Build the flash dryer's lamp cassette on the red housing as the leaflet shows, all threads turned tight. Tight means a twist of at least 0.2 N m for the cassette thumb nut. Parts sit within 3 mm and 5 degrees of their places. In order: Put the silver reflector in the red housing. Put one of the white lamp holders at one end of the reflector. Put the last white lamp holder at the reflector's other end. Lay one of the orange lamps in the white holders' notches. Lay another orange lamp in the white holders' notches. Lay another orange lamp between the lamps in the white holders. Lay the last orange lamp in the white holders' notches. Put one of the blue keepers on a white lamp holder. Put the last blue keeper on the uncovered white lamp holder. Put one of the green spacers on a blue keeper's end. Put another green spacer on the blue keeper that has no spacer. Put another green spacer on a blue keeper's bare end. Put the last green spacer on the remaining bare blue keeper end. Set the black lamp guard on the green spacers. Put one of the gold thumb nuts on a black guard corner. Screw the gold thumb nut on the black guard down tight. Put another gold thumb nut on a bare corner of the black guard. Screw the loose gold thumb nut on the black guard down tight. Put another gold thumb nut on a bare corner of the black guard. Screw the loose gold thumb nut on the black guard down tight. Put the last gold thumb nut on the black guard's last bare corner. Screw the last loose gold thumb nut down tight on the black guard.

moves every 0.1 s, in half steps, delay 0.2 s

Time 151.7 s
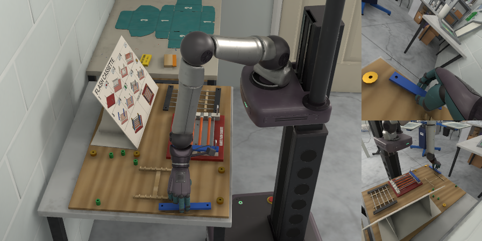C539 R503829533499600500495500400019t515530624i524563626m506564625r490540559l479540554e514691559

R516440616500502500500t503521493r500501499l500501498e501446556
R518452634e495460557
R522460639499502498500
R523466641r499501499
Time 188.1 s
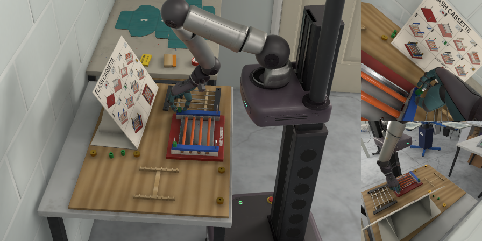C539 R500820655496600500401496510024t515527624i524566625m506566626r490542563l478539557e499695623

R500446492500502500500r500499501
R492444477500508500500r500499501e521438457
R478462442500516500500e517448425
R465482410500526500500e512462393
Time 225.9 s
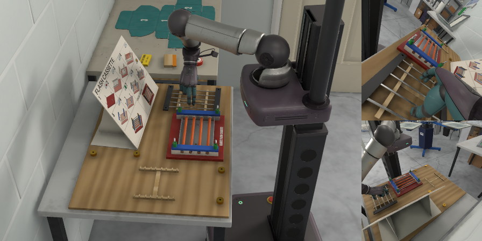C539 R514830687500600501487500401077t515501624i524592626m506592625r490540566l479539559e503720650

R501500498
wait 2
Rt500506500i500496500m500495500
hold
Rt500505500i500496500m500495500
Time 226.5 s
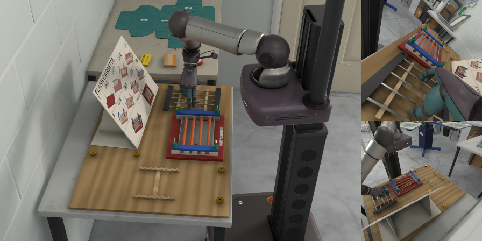C539 R514831687500600501487501401077t515501624i524592626m506592625r490540566l479539559e503721650

Rt500505500i500496500m500495500
Rt501500500i500496500m500499500
Ri500495500
Rt500507500i500498500m500497500
Rt500516500i499496500m500493499r500500497l500500498
Rt501522499i499493500m500491499l501500497
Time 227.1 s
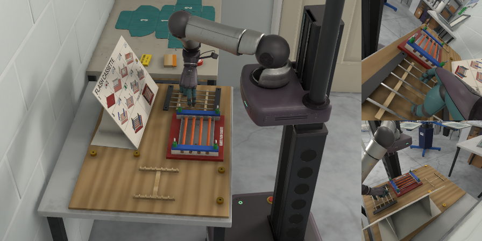C539 R514831687500600501487501401067t515505624i524586626m506587625r490540566l479539559e503721650

Ri499492500r500500497
Rt501520498i499490499m500490498r500500497l501501497
Rm500489498
R502490499r500500497l500500498
R502472499i500491500r500501497l500500498
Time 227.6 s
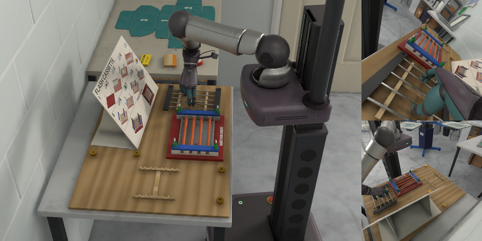C539 R514831687500600501487501401063t515508625i524586625m506586625r490540562l479539556e503721650

R501450498500494500500
R503432495500482500500m500490499r500501497l500501498
R503422489500470500500
R503422481500462500500
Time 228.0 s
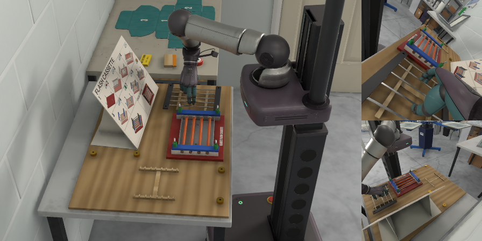C539 R514828687500600501488501401063t515508625i524586625m506586625r490541559l479540553e503719649

R502428470500456500500t500520498r500501499l500501499
R502436462499454498500
R502446454499454498500
R505456451499454498500r500501499
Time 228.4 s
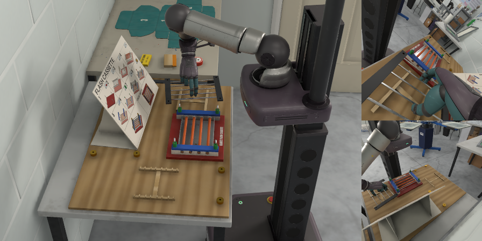C539 R515815684499600501507501400063t515508624i524586625m507586625r490541557l478541552e501710642

R504466447498454501500
R503472445498454501500
R504478441500454500500
R505482434500454500500
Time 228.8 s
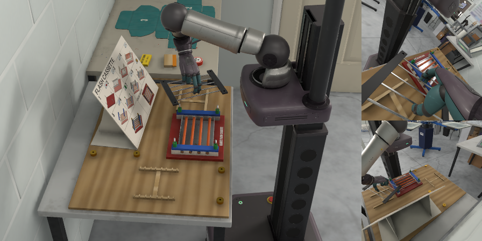C539 R515808677499600500534500406063t514508624i524586625m507586626r490543556l478542551e498704631

R505486428499454498500
R506488424499454498500
R505492420499454498500
R506494417500454500500
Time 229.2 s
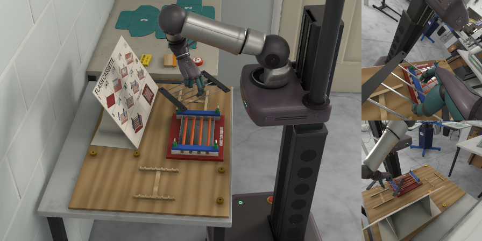C539 R515805666499600500558500418063t514508624i524586625m507586626r490543556l478542551e496700617

R506498417500454500500
R507500421500454500500t502519498m499489498
R504502426500454500500e519488403
R504502432499452498500
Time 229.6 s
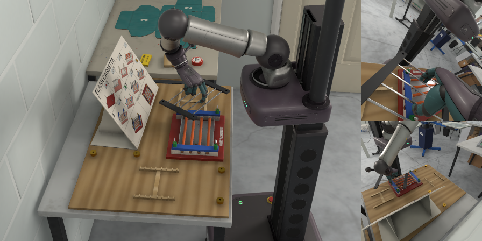C539 R516804653500600500577500437063t514508624i524586625m507586626r490543556l478542551e497695601

R504502439499454498500
R505504443499454498500
R505506443500458500500
R504512441500464500500
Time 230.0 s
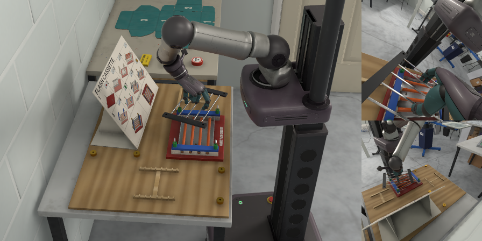C539 R516804641500600500592500460063t515508624i524586625m506586625r490543556l478542551e501693585

R503518443500470500500
R504524453500476500500
R504524468500482500500
hold
